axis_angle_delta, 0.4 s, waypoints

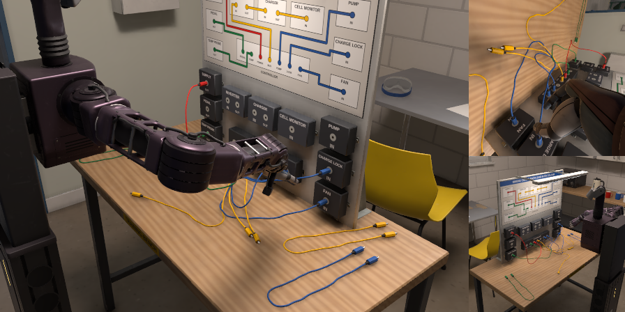R 477 -351 994, 77 -18 -62, 2 97 -26, 16, tips 13 20 104, 13 59 105, 6 37 62, -8 34 56, -18 33 50. Base. Camera -245 -1065 1568, 54 71 -45, 80 -61 0

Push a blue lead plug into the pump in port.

position: -0.1 0.0 0.0; gripper: 1.6; thumb: 0.0 0.0 0.0; index: 0.0 0.0 0.0; middle: 0.0 0.0 -0.1; ring: 0.0 0.0 0.0; little: 0.0 0.0 0.0
base: 0.2 0.0 -0.8
